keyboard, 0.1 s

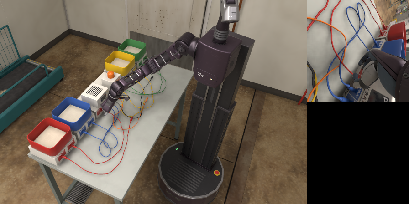R -232 1200 1132, -16 88 46, -52 32 -79, 16, tips 14 19 90, 14 59 92, 5 37 62, -8 34 56, -18 33 50. Base. Camera 1262, 3 70 71, 100 -4 0

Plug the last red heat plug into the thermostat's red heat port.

> d7 r6 s11 i2 e4 l1
